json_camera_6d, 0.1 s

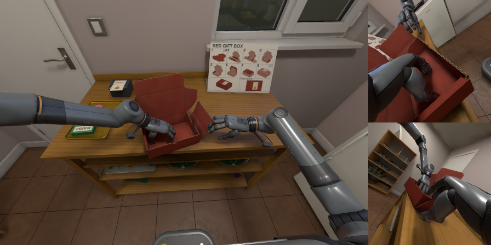R 142 50 612, -67 45 59, -73 -52 -43, 52, tips 17 13 124, 27 81 125, 6 81 125, -16 81 121. L -101 86 655, 1 68 74, -98 14 -12, 63, tips 16 -5 123, 27 -85 124, 6 -85 124, -16 -86 121. Base. Head -4 47. Camera 1405, 0 -68 -73
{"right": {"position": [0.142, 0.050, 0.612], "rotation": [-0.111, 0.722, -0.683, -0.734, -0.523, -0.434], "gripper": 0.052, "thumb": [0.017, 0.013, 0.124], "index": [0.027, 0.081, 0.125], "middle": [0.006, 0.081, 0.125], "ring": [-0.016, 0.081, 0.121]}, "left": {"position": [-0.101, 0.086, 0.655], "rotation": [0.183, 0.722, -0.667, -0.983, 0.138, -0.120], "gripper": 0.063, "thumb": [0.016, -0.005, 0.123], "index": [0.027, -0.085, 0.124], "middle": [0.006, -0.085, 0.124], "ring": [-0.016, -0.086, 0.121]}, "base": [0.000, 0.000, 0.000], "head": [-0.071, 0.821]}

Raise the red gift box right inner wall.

{"right": {"position": [0.117, 0.030, 0.622], "rotation": [-0.015, 0.722, -0.691, -0.768, -0.452, -0.455], "gripper": 0.053, "thumb": [0.017, 0.013, 0.124], "index": [0.026, 0.081, 0.125], "middle": [0.006, 0.083, 0.125], "ring": [-0.016, 0.081, 0.121]}, "left": {"position": [-0.103, 0.098, 0.665], "rotation": [0.176, 0.716, -0.676, -0.984, 0.138, -0.111], "gripper": 0.045, "thumb": [0.017, -0.014, 0.123], "index": [0.027, -0.083, 0.124], "middle": [0.006, -0.084, 0.124], "ring": [-0.016, -0.086, 0.121]}, "base": [0.000, 0.000, 0.000], "head": [-0.072, 0.821]}
